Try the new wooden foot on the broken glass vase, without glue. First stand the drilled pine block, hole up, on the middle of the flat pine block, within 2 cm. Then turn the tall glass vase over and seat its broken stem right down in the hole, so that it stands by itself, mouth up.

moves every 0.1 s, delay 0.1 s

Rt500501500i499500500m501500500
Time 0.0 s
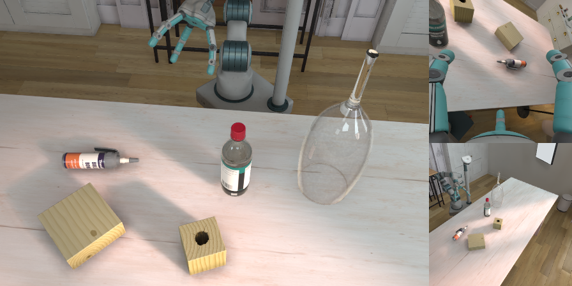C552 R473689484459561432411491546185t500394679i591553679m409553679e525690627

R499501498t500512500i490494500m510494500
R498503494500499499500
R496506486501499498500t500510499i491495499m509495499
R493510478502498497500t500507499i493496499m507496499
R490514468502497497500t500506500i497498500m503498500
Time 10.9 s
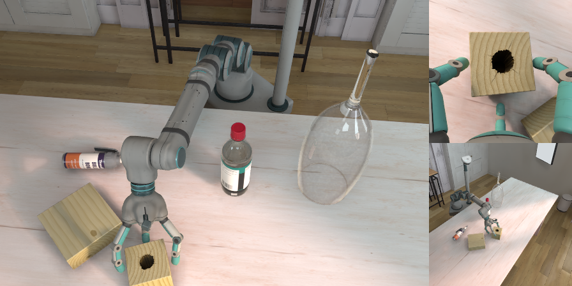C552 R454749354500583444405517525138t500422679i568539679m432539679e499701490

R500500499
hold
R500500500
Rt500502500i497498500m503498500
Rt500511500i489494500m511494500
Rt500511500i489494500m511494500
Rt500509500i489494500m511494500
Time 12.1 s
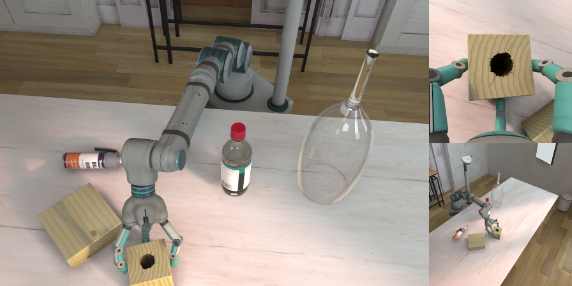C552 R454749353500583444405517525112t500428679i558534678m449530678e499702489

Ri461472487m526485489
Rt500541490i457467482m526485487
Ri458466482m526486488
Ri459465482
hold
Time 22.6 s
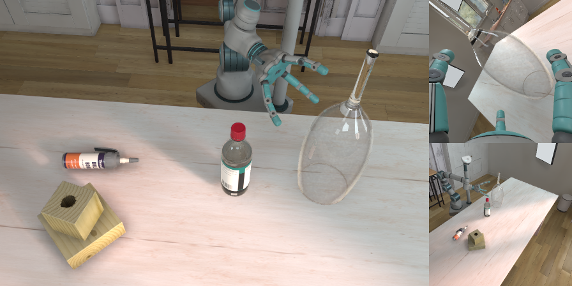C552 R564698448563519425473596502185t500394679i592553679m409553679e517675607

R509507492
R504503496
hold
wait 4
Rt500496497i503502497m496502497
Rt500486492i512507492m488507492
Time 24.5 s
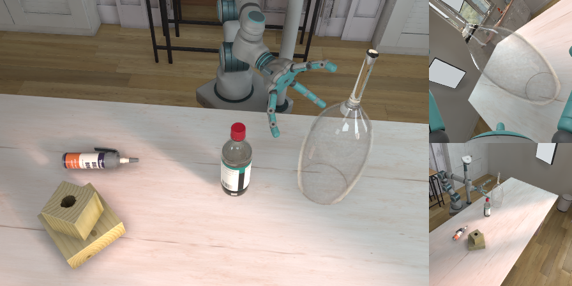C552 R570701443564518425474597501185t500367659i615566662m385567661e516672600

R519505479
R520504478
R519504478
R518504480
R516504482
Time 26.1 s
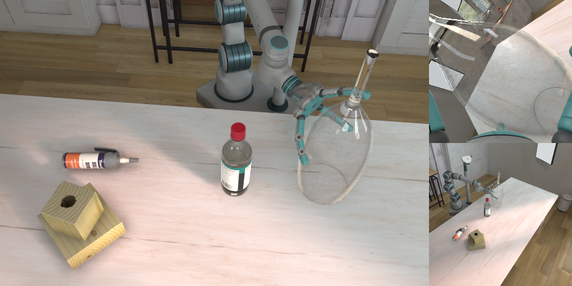C552 R587705422564518425474597501185t500367659i615566662m385567661e517666574

Rt500505505i495497503m505497503
Rt500503503i495498503m505497503
Rt500504504i496498504m504497504
Rt500505504i496498504m505497504
Rt500505504i496498504m504498504
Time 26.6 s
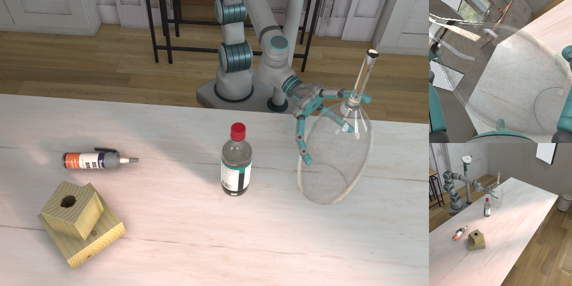C552 R587705422564518425474597501185t500375666i607562667m392562666e517666574

Rt500505504i495497504m504498504
Rt500505503i495497504m504498503
Rt500505504i499499501m505497504
Rt500504503m505497504
Rt500499500
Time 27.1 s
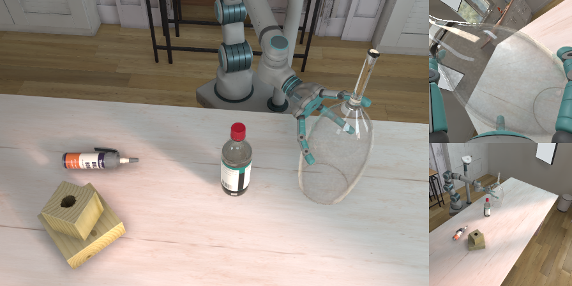C552 R587705422564518425474597501185t500383672i603560671m399559672e517666574

Rt500498498m504497503
Rm505497503
Rt500513506i483490508m517491507
Rt500528511i465480513m535480511
Rt500538511i449471513m551471509
hold
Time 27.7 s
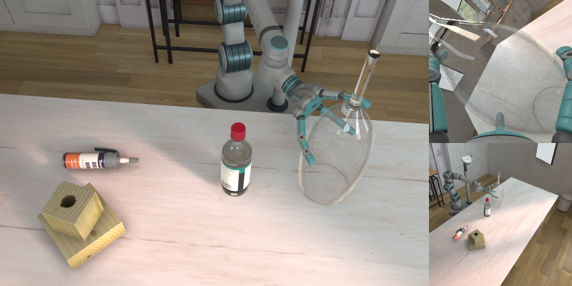C552 R587705422564518425474597501185t500387674i602558672m404554676e517666574

Ri449472512m550474508
Ri449471512m550475508
Rm551475508
Ri448471512m551476508
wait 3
R500501500t500530508m552477508
hold
hold
R500498500i447471512m553478508
R499494500
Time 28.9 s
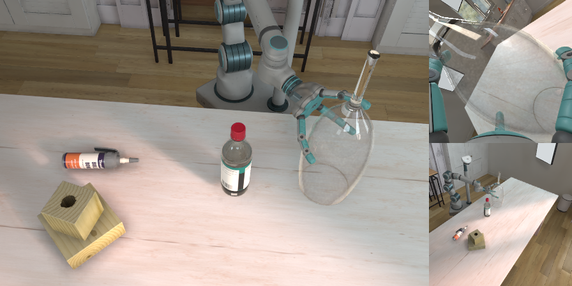C552 R587705423564517425474597500185t500390675i601558672m405553676e517666574

R499487499500500500500t500529507i448472512m553479508
R499478497499500501500
R497470494497500503500m554478508
R494466491495500505500
R490462486492500508500
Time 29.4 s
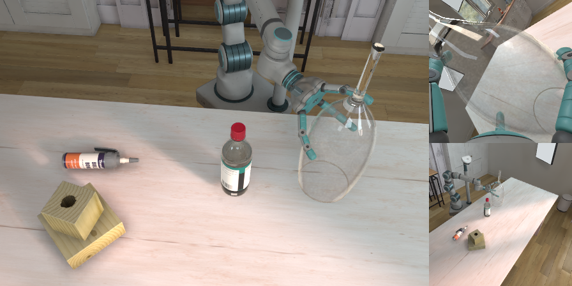C552 R586698421564518425472596499185t500392676i601559671m405554676e516665575

R487462481490500511500t500527507m555478508
R483463478489501512500
R480464477488502513500i447470512m556479507
R477465476488503513500
R475467477488504513500t500526506i446470512
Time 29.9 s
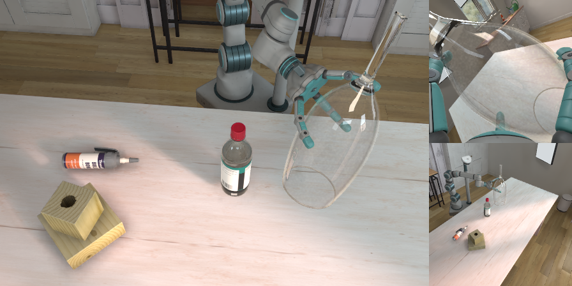C552 R578678411560517422453587483185t500392676i601559671m405554676e518663570

R474470478488505514500
R472472479488506514500
R471474479489506514500
R469474480489507514500t500525506i445470512m557480507
R467477480489507514500
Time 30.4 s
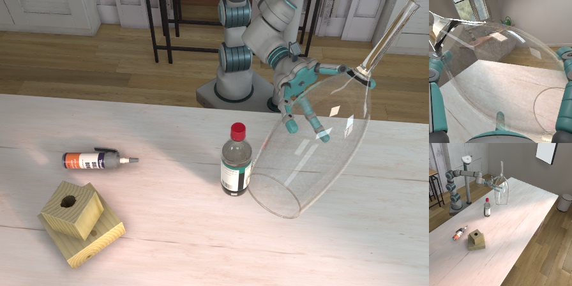C552 R563662398549515414430566472185t500392676i602559671m405554676e520662564

R466479481489506515500
R465480482490506515500
R464482483490506515500t500524506i444470512
R462484483490506515500
R461485484491506516500
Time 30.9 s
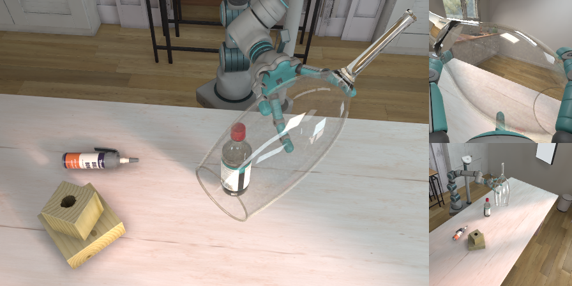C552 R543651387536511407412538471185t500392675i602559671m405554676e520662557

R459486485492507516500
R458486486492507516500t500523506m558481507
R458488487492506516500
R458489487492506516500
R457491488493506516500
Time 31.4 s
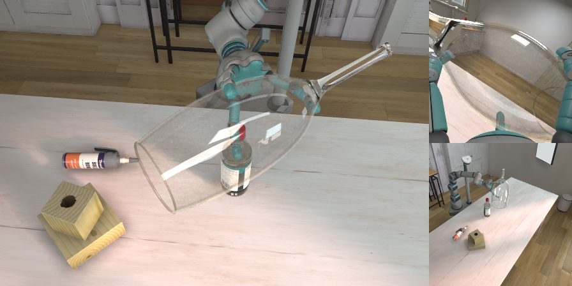C552 R520644379523505403403506478185t500391675i602558671m405554676e520663550

R456492489493506516500
R456493490493506517500t500522507i442471512m558482507
R455493491494506517500
R455494492495506517500
R455494494495506517500
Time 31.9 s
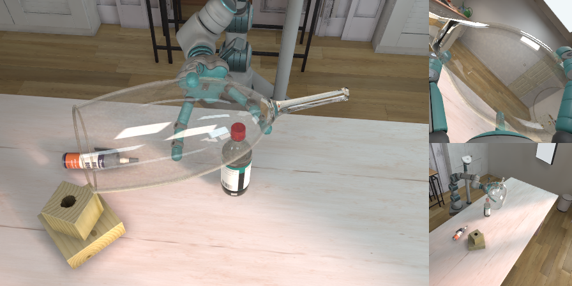C552 R495640373512500401404473489185t500390675i602558672m405554676e516665542

R456495495495506517500t500522507m559483507
R456497495495506517500
R456498495496506518500t500521506
R456498497496506518500
R456498498496506517500
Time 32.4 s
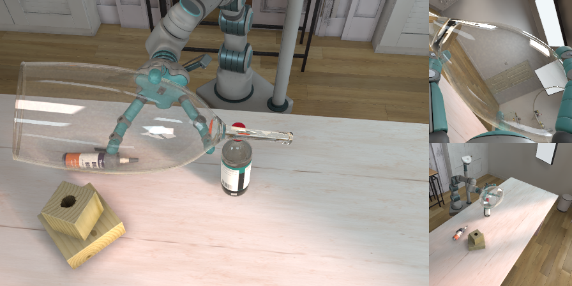C552 R470639370502494400418443502185t500390675i602557672m406553677e511668534

R457498499497506517500i440472511m559484506
R458499501498506518500
R458500502498506518500
R459500502498506517500t501520506
R460500503498506517500
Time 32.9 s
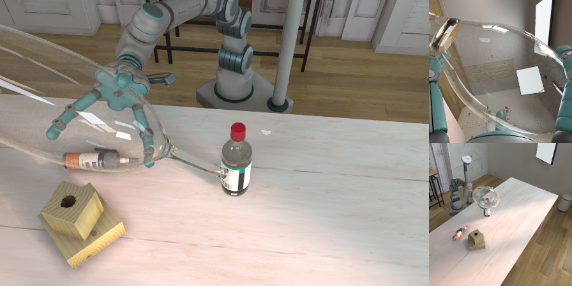C552 R446639370494489401442420512185t500389674i602556672m406553677e503673528

R462500505499506518500
R463501506499506518500t501520506i438474511m558485506
R464501507500506517500
R465502508500506517500
R467501510500506517500
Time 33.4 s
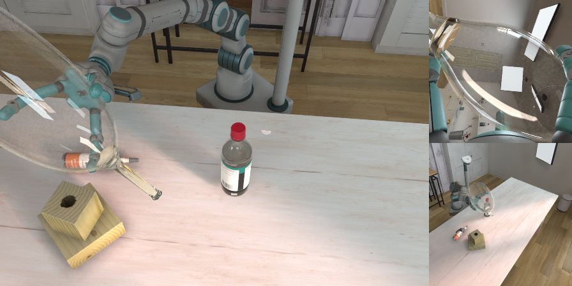C552 R425640373488485402474405517185t500388674i603556672m407552677e494678523

R467502510501506517500
R470502511502505517500t501520506i437475511
R472503513502505516500t501520506
R475506512501505513500t501519506
R480507511501504511500t501519507
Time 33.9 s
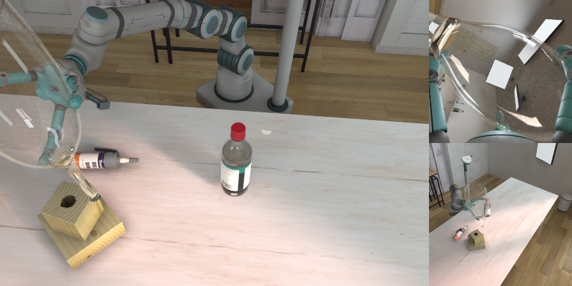C552 R407642379483484403508401515185t500388674i603556672m407552677e487683522

R485508508501502508500t502519507
R491508506500501505500t502519506i436476511
R495508503t502519506
R499504501t502519506
Rt502518506
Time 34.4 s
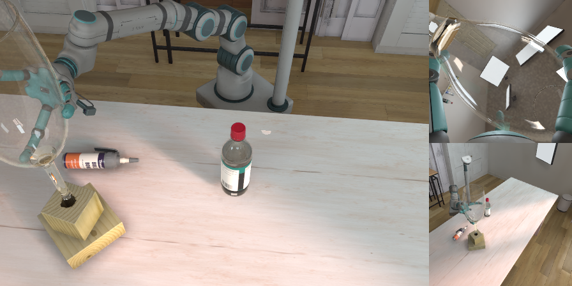C552 R400647383481482403522403513185t500388674i603556672m407552677e485686524

Rt502518506
R500499500t502518506i435476511m557486506
Rt502518506
Rt502518506
R500500501t502518506
R499502501t502518506
R499505501t502517506i434477511
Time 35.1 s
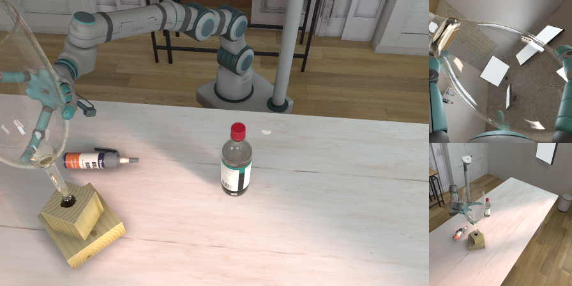C552 R400648383481482403522403513185t500388674i603556672m407552677e485686524

R499508501t502517506
R499510501499500500500t502517506
R499512500t503517506
R499513499500500500500t503517506
R500515498t503517506m557487506
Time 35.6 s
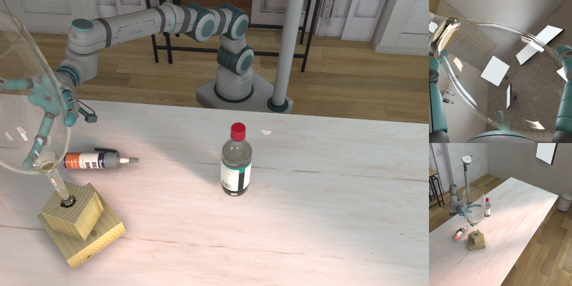C552 R399653383481482404522403514185t500388674i602556672m406552677e485687525

R499518496502500500500t503517506i434477511
R499517493503500499500t503517506
R499517490504500499500t503517506
R498518489505500499500t503517506i433478510
R498517490505500499500t503516506
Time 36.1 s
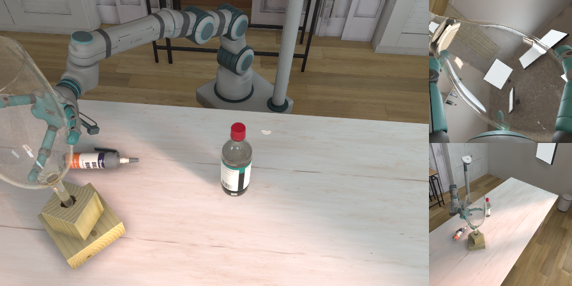C552 R398664379481487403522403508185t500388674i602556672m406552677e484689524

R499514492504500499500t503516506m557488506
R499512495t503516506
R499509498t503516505m556489506
R500506500t503516505
R500502501t503516506
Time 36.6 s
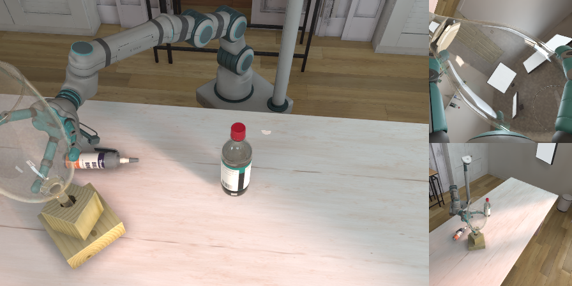C552 R398671376481492402521402504185t500388674i602556672m406552677e483690521

R500502500t503516506
Rt503515505
Rt503515505i433477510
Rt503515505
R500502500t503511504i453477512m543486508
Rt501503502i484494507m514497505
Rt500499499i501500499m499501500
R499502500501500500500t500497498i503502498m498502500
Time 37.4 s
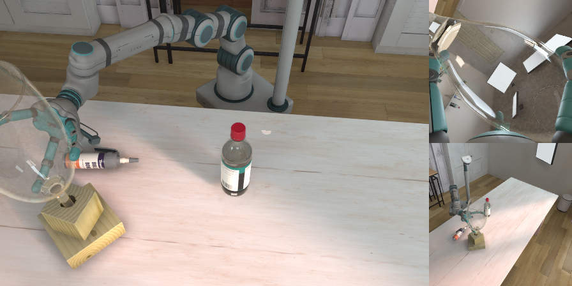C552 R398672376481492402521402504185t500387674i602557672m405552676e484690521

Rt500495496i504502496m497503498
R500501500t500481486i513508490m480514483
Rm477516480
Ri508507493m484511486
Rt500496497i502503498m495503496
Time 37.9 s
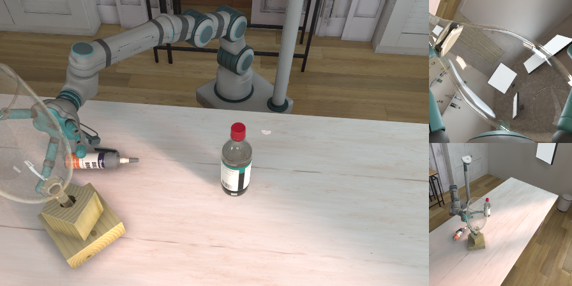C552 R398672376481493402521402503185t500370661i615565662m385566662e484690521

Rt500498499
Rm499501499
hold
hold
R501500504
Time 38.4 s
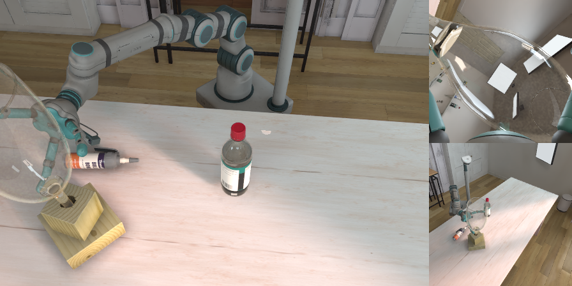C552 R398672376481493402521402503185t500367659i616567661m384567661e484690521

R502500508
R503499516
R504499523
R506499530
R507500536
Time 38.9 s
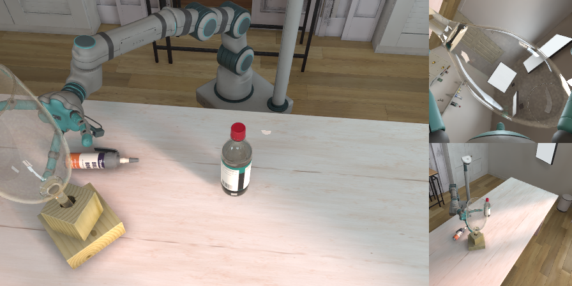C552 R399672385480493402521402503185t500367659i616567661m384567661e487688527

R508499542
R508500546
R509500546
R508500542e521489527
R506500531
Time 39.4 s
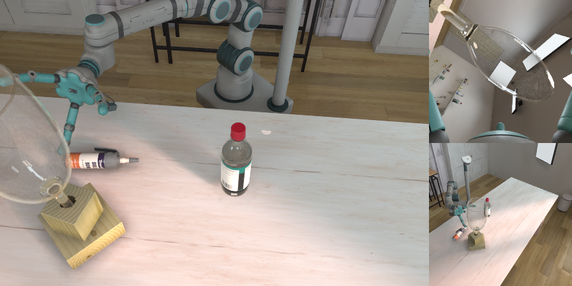C552 R404672408480492402521402503185t500367659i616567661m384567661e498682543

R504500520
R502500509
hold
hold
hold
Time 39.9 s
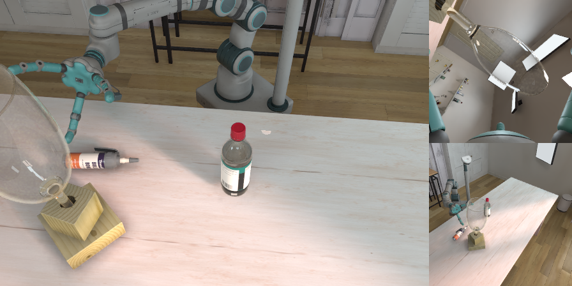C552 R406672416481493402521402503185t500367659i616567661m384567661e503680549

hold
hold
hold
hold
hold
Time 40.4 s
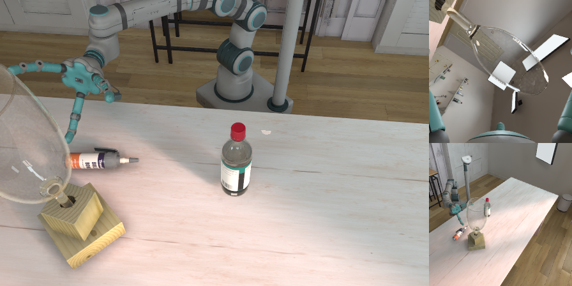C552 R406672415481493402521402503185t500367659i616567661m384567661e503680549

hold
hold
hold
hold
hold
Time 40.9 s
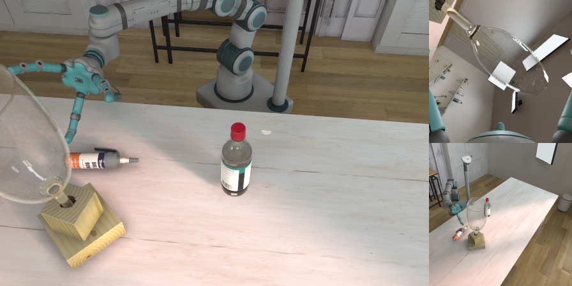C552 R406672415481493402521402503185t500367659i616567661m384567661e503680549

done
